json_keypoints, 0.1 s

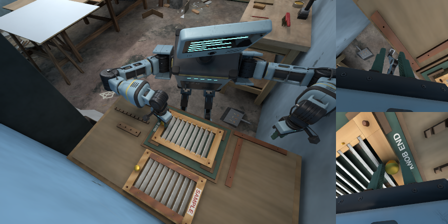R 430 -193 935, 0 0 -100, -55 -83 0, 37. L 453 379 980, 0 0 -100, 35 -94 0, 30. Base. Camera 832 -50 1675, -54 -14 -83, -17 98 -6
{"right": {"points": [429.8, -193.5, 1054.9, 445.8, -169.5, 935.0, 414.6, -216.7, 934.8]}, "left": {"points": [452.8, 378.8, 1100.1, 461.6, 355.5, 980.1, 444.2, 402.2, 980.1]}, "base": [0.0, 0.0, 0.000]}

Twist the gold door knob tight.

{"right": {"points": [429.8, -193.5, 1054.9, 447.1, -167.2, 935.1, 413.3, -219.2, 934.8]}, "left": {"points": [452.8, 378.8, 1100.2, 463.6, 350.3, 980.2, 442.3, 407.4, 980.2]}, "base": [0.0, 0.1, 0.000]}
